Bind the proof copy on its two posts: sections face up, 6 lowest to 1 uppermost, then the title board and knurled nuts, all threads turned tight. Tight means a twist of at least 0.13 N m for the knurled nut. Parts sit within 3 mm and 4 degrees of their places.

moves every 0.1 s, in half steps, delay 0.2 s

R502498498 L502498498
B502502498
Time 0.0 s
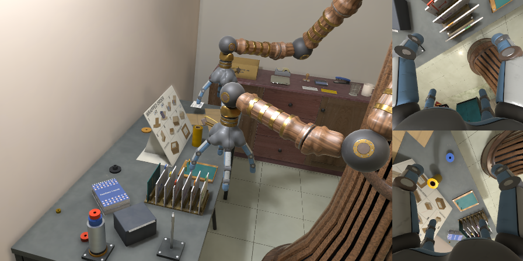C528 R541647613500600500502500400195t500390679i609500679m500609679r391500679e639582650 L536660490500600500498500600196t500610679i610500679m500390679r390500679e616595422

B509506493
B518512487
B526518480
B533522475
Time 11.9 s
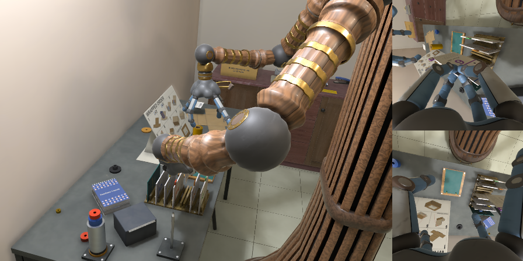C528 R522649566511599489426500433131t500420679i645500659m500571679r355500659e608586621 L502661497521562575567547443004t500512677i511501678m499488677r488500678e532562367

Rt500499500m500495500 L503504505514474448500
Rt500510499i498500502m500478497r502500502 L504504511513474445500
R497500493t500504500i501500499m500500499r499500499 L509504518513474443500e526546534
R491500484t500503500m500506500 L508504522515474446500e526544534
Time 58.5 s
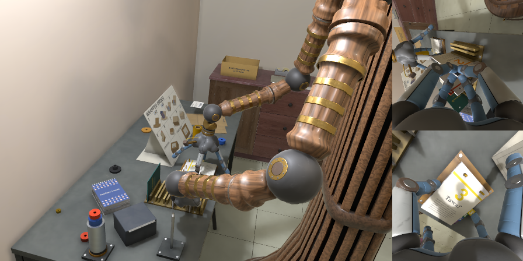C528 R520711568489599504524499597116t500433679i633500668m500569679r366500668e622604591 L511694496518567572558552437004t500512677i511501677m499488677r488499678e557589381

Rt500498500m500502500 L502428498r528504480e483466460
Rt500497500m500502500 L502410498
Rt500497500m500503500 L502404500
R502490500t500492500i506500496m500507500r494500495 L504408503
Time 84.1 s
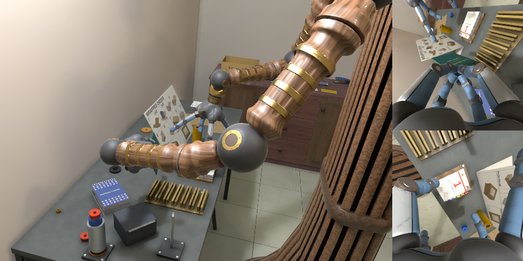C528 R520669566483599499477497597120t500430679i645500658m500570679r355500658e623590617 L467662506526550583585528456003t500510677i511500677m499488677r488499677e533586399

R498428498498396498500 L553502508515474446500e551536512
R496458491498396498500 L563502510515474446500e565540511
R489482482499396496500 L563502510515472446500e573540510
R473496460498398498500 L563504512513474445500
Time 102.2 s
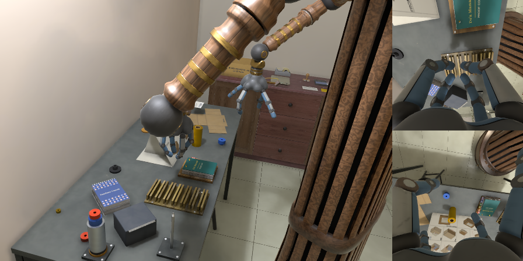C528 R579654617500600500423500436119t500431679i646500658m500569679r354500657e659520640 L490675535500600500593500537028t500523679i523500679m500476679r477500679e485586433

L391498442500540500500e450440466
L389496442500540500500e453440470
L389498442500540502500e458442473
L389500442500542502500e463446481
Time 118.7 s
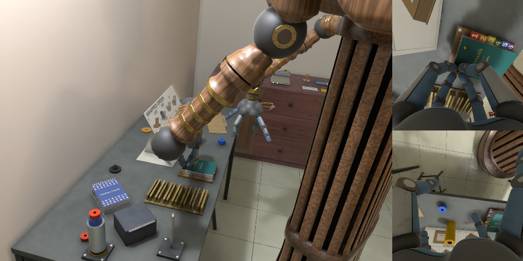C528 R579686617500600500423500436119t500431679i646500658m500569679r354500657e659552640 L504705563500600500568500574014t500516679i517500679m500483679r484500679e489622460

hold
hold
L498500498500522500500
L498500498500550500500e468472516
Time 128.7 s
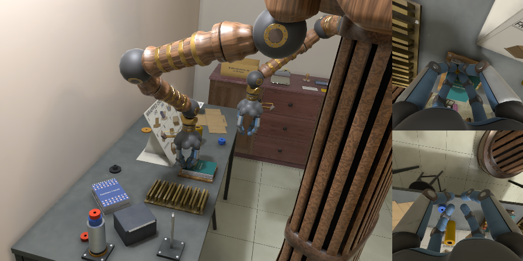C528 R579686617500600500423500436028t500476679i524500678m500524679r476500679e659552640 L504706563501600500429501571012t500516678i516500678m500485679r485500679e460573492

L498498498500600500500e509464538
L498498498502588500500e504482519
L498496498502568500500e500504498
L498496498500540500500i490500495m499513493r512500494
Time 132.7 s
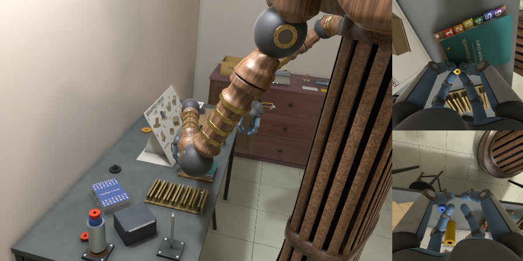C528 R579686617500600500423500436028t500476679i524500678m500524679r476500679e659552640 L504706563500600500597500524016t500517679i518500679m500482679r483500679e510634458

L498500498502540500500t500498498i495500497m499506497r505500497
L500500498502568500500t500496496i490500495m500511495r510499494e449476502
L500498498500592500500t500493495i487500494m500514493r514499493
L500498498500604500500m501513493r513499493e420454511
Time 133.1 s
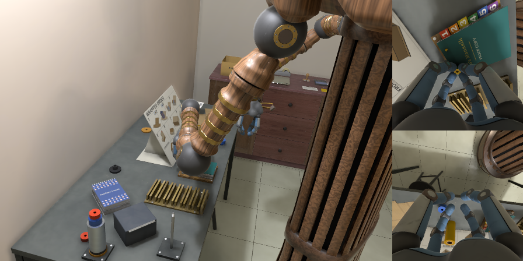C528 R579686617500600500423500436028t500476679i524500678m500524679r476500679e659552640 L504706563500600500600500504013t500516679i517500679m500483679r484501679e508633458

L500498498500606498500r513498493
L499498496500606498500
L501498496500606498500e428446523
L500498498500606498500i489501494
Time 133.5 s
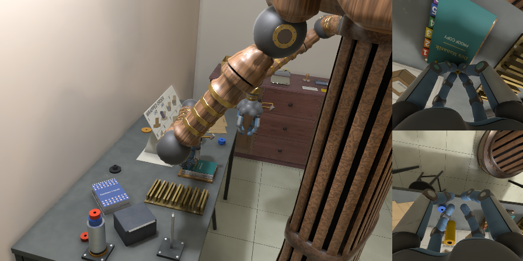C528 R579686617500600500423500436028t500476679i524500678m500524679r476500679e659552640 L504706563499600500574500433012t500516678i516500679m500484679r484501679e493625459

L500498498498606498500
L500498498500604500500e444440534
L500498498500604500500
L500498498500606498500
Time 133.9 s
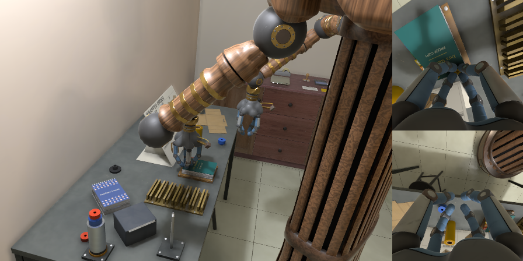C528 R579686617500600500423500436028t500476679i524500678m500524679r476500679e659552640 L504706563500600500503500400012t500516678i516500679m500484679r484501679e479613464

L500498498498606498500
L500498498500604498500e465442542
L498498498500604500500m502511494r513497493
L499498496500606500500
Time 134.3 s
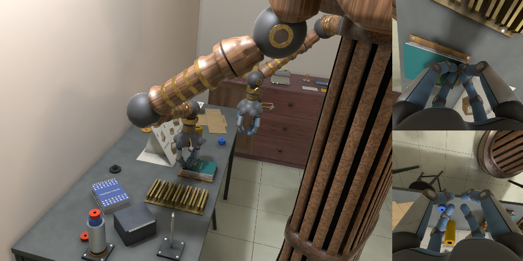C528 R579686617500600500423500436028t500476679i524500678m500524679r476500679e659552640 L504706563500600500431500428012t500516678i516501679m500484679r484501679e469600471

L500498498500606500500
L500498498500604498500e483446546
L501498496500604498500
L499498496500606500500
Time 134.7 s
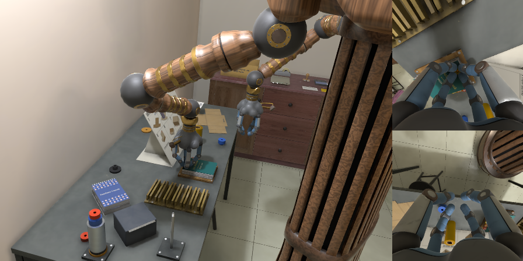C528 R579686617500600500423500436028t500476679i524500678m500524679r476500679e659552640 L504706563500600500400500499012t500516678i516501679m501484679r485500679e463588479

L499498496500606500500
L500498498500604500500e499452547
L500498498500604500500
L498498498500606500500
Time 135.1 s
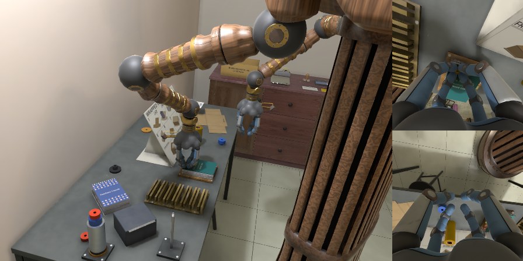C528 R579686617500600500423500436028t500476679i524500678m500524679r476500679e659552640 L504706563500600500429500571012t500516678i516501679m501484679r485500679e460577488

L498498498500604500500
L498498498500588500500
L499498496500566500500e506474530
L498498498500538500500
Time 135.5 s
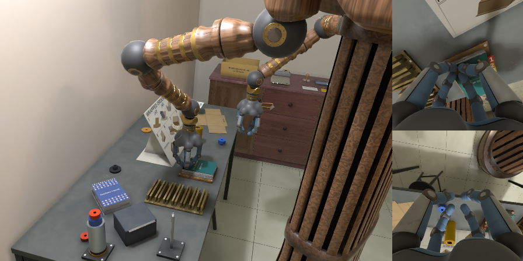C528 R579686617500600500423500436028t500476679i524500678m500524679r476500679e659552640 L504706563500600500499500600012t500515678i516501679m501484679r485500679e460567497

L498498498500514500500
hold
hold
L498498498500496500500t500496498i493500497m500507497r508499496
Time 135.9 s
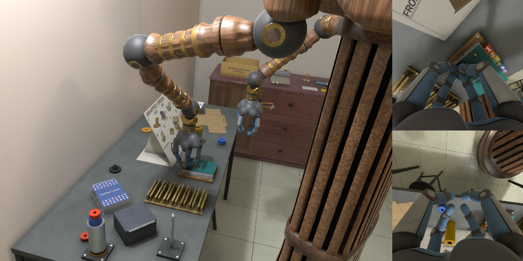C528 R579686617500600500423500436028t500476679i524500678m500524679r476500679e659552640 L504706563500600500524500597012t500515678i516501679m501484679r485500679e461563501

L498498498500492500500t500499499i499500499m500501499r501500499
L498498498500476500500t500501500i501500500m500499500r499500500
L498500498500454500500t500501500i502500500m500499500r499500500
L501500496500428500500t500502500i502500500m500498500r499500500
L501500496500408500500t500503500i503500500m500498500r498501500e498536469
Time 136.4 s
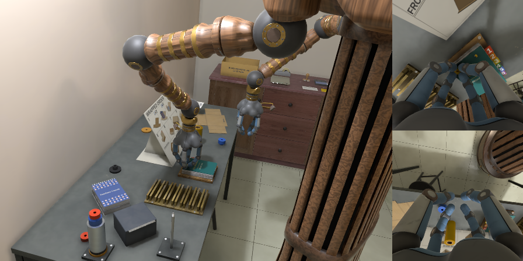C528 R579686617500600500423500436028t500476679i524500678m500524679r476500679e659552640 L504706563500600500515500599015t500517678i517501679m500483679r483500680e460564500

L500500498500400500500t500503499m500497499r497501499
L500500498500400502500
L501500496500398502500t500501500i502500500r497500500
L501498496502394500500t500500501i501499500r498500500e505546462
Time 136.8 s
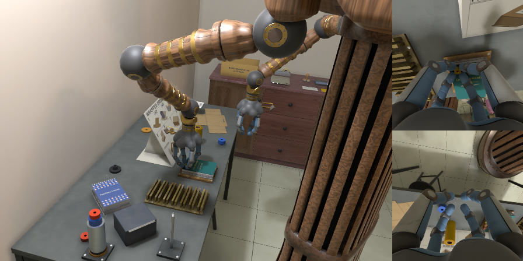C528 R579686617500600500423500436028t500476679i524500678m500524679r476500679e659552640 L504706563501600499453501588020t500520678i520501679m501480679r481500679e460571493

L501498496502394500500t500500501
L500500498500394500500
L502500498500394500500
L500500498500394502500t500501500e521554465
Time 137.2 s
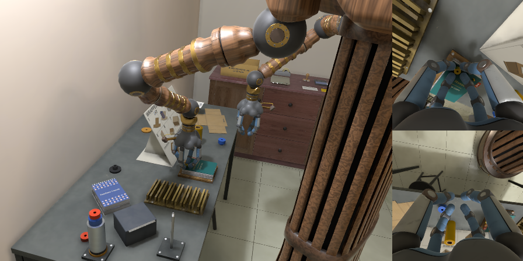C528 R579686617500600500423500436028t500476679i524500678m500524679r476500679e659552640 L504706563501600500404501529022t500521679i521500679m501479678r478500679e460582484

L500500498500394502500m499500500
L500500498500392500500e527554467
L501500496500392500500
L501498496500394502500
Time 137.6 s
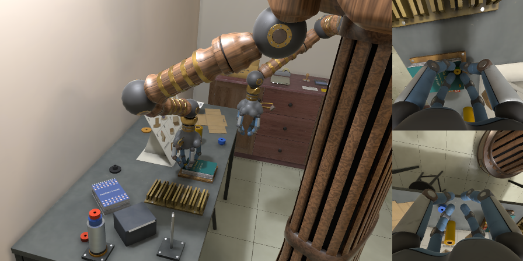C528 R579686617500600500423500436028t500476679i524500678m500524679r476500679e659552640 L504706563500600500413500451023t500521679i521500679m500479678r478500679e465594475

L501498496500394502500
L500500498502394502500e544556472
L502500498502394502500
L500500498500394500500
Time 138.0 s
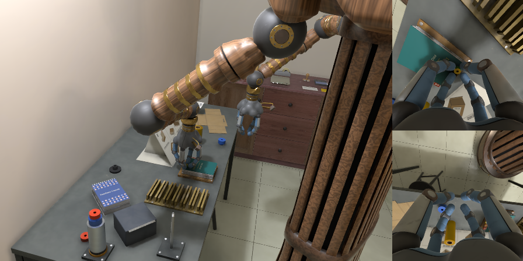C528 R579686617500600500423500436028t500476679i524500678m500524679r476500679e659552640 L504706563501600500475500403023t500522679i521500679m500479678r478500679e473607467

L501500496500394500500e561552481
L501500496500394502500
L500500498502394502500e565548488
L500500498502394502500
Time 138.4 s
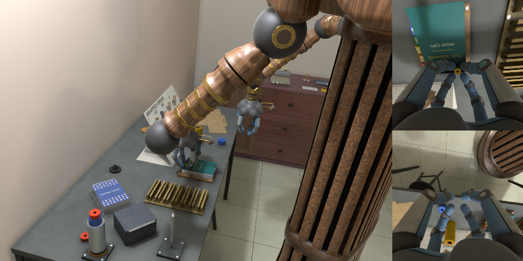C528 R579686617500600500423500436028t500476679i524500678m500524679r476500679e659552640 L504706563501600500553499415023t500522679i521500679m500479678r478500679e485619461

L500498498500394502500
L502500498500396502500t500499500i498500500m500501500r501500500e571538502
L502500498500418502500t500495500i495500500m500504500r505500500
L501500496500446502500i495500500
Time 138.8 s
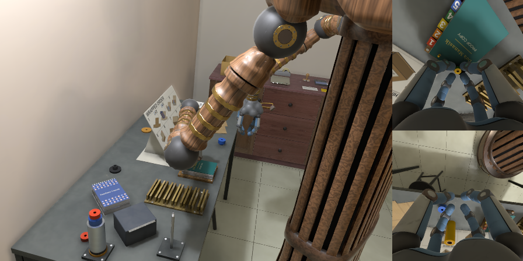C528 R579686617500600500423500436028t500476679i524500678m500524679r476500679e659552640 L504706563501600500598499480023t500522679i521500679m500479678r478500679e501630459

L501500496502474502500t500495500i494500500m500504500r505500500
L501500496502496500500t500495500i499500500m500505500r505500500
L498500498500520500500t500499499i496500498m500503498r503500498
L498502498500542500500t500496497i491499495m500508495r508500495e462482507
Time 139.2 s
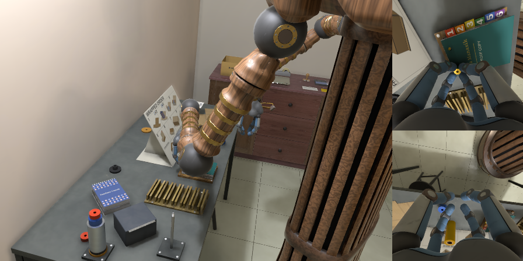C528 R579686617500600500423500436028t500476679i524500678m500524679r476500679e659552640 L504706563500600500597500524016t500517679i517500680m500482679r482500679e511634458

L498502498500568500500t500493495i487500492m500511493r512500493
L498500498500592500500m501511494r512499493e429462506
L501498496500604500500i489501494m502509495
L499498496500606500500r511497494e420450515
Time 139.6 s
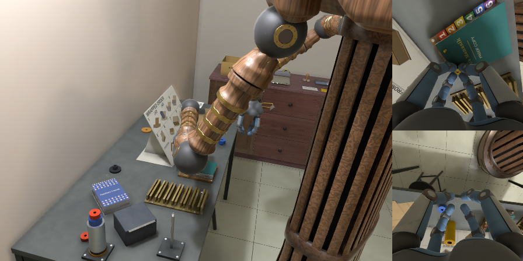C528 R579686617500600500423500436028t500476679i524500678m500524679r476500679e659552640 L504706563500600500600500495013t500516678i515499679m499484678r483501679e505631458

L498498498500606498500i489502494
L498498498500608498500m503509495
L498498498500608498500e433442528
L498498498500606498500
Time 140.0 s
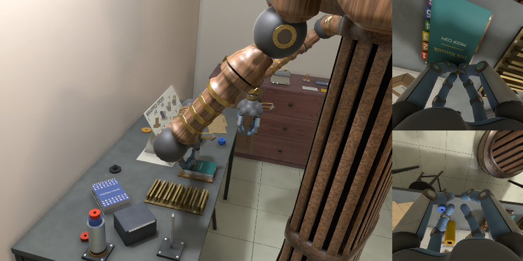C528 R579686617500600500423500436028t500476679i524500678m500524679r476500679e659552640 L504706563499600500568500426012t500516678i515499678m499484678r484501678e488622460

L498498498500606500500
L498498498500608500500e450438539
L498498498498608500500
L498498498498606498500
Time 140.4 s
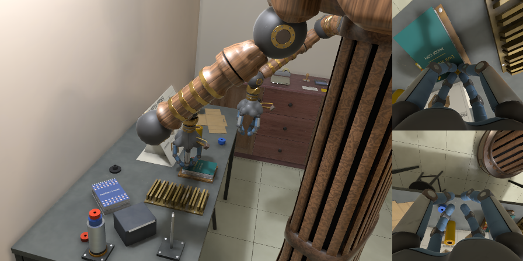C528 R579686617500600500423500436028t500476679i524500678m500524679r476500679e659552640 L504706563500600500495500400012t500516678i515500678m499484678r484501678e476610465

L500498498500606498500i489503494r511497494e465440542
L500498498500606498500
L500498498500606500500
L500498498500606500500
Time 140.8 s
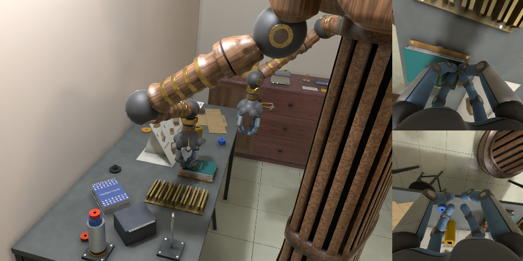C528 R579686617500600500423500436028t500476679i524500678m500524679r476500679e659552640 L504706563500600500425500434012t500516678i515500678m500484678r484501678e466597473

L500498498500606498500e483444546
L500498498500606498500
L500498498500604500500
L500498498500604500500
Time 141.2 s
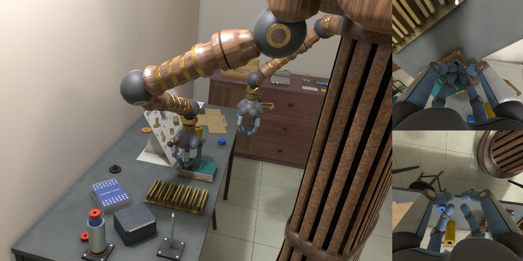C528 R579686617500600500423500436028t500476679i524500678m500524679r476500679e659552640 L504707563500600500400500509012t500516678i515500678m500484678r484500678e461584482

L499498496500606500500e497452546
L499498496500606500500
L500498498500604500500
L500498498500604498500
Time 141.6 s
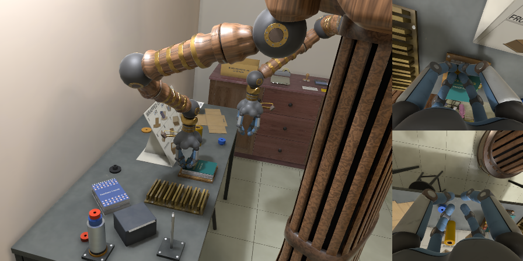C528 R579686617500600500423500436028t500476679i524500678m500524679r476500679e659552640 L504706563500600500437500577012t500516678i515500678m500484678r484500678e460574491

L500498498500588498500e507466536
L501498496500566500500
L499498496500538500500
L498498498500514500500
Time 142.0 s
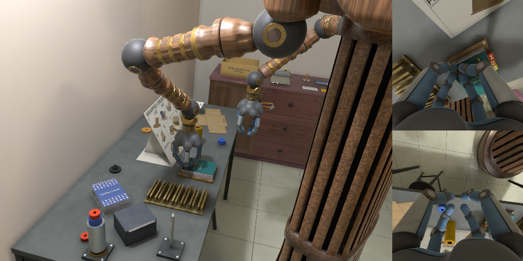C528 R579686617500600500423500436028t500476679i524500678m500524679r476500679e659552640 L504707563500600500506500600012t500516678i515501678m500484678r484500678e460565499

Lt500495497i491502495m501507496r509499495
Li493502496m501505497r507499496
Lt500496498i494502497m501505498r506499497
Lt500498499i497501499m501502499r503499499
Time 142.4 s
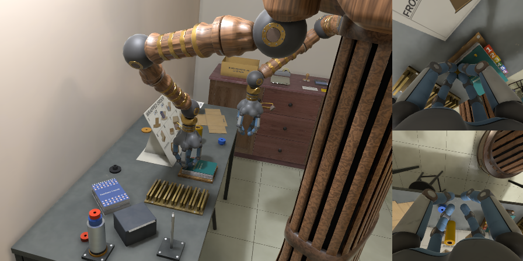C528 R579686617500600500423500436028t500476679i524500678m500524679r476500679e659552640 L504707563500600500523500597013t500516678i516501678m500483678r484500678e461563501

L501498496500496500500t500501500i500500499m500501500r500499500
L501498496500480500500i501500500m500499500r499500500
L501498496500460500500t500501500i501500500m500498500r498500500
L500498498500434500500t500502500i502500500r498500500
L500498498500412500500m500498499e497534473
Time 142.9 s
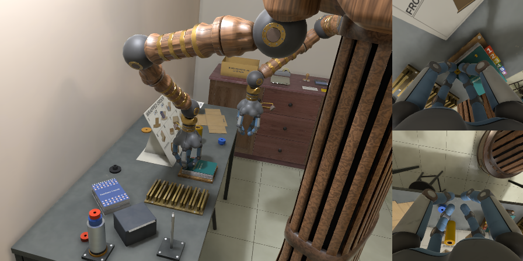C528 R579686617500600500423500436028t500476679i524500678m500524679r476500679e659552640 L504706563500600499517500599016t500517678i517501679m500482678r482500679e461564500

L501500496500400500500
L501500496500398500500t500501500i502500500m500499500r499500500
L501498496500398502500t500501500i502499500m500499501
L500498498500396502500t500501500r499500500e507544467
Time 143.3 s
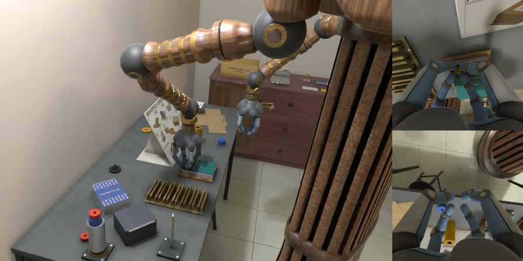C528 R579686617500600500423500436028t500476679i524500678m500524679r476500679e659552640 L504706563501600499457501590019t500519678i519501679m500480677r481500679e460571494

L502500498502394500500t500501500r499500500
L500500498502392500500r499500500
L501500496500392502500m500499500e515550464
L501500496500394502500
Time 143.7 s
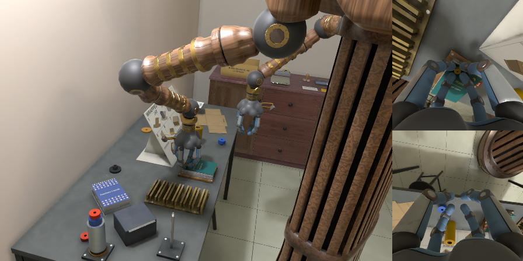C528 R579686617500600500423500436028t500476679i524500678m500524679r476500679e659552640 L504706563501600500406501533022t500520678i521500679m500479678r480500679e460581485

L500500498500394500500
L500500498500394500500
L500498498500394500500e531554467
L501498496502394502500
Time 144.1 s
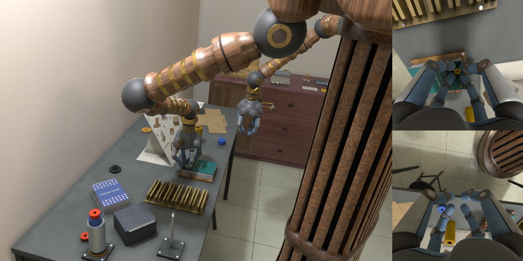C528 R579686617500600500423500436028t500476679i524500678m500524679r476500679e659552640 L504706563501600500411501454023t500521678i521500679m500479678r479500679e464593476

L500500498500394502500
L502500498500394500500e544556474
L500500498500394500500
L501500496500394502500
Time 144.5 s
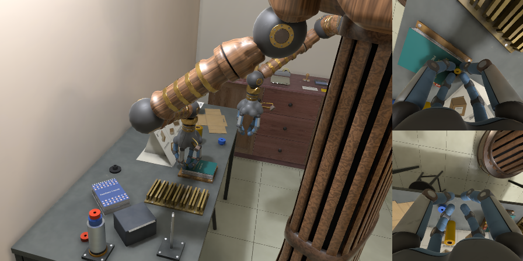C528 R579686617500600500423500436028t500476679i524500678m500524679r476500679e659552640 L504706563501600500471500404023t500521678i521500679m500478678r479500679e472605468

L501500496500394502500e557556479
L500498498502394502500
L500498498502394502500e566550486
L501500496500394502500
